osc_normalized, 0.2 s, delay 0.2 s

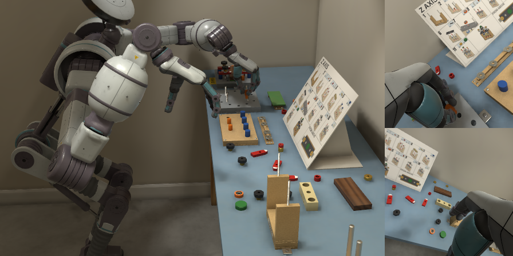R 469 -602 1086, 1 0 -100, 96 -26 1, 119, tips 21 -14 152, 30 130 154, 6 130 155. L 721 40 888, 0 1 -100, -96 27 0, 5, tips 21 -45 153, 34 -71 155, 8 -70 154. Base. Camera 430 -2045 1696, 2 91 -42, 100 -4 -3

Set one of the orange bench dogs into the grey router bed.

[0.000, 0.000, 0.000, 0.000, 0.000, 0.000, -1.00, 0.000, 0.000, 0.000, 0.000, 0.000, 0.000, 0.000, 0.000, 0.000, 0.002, 0.003, -0.030, 0.000, 0.000, 0.000, 1.00, 0.000, 0.000, 0.000, 0.000, 0.000, 0.000, 0.000, 0.000, 0.000, 0.000, 0.000, 0.000]
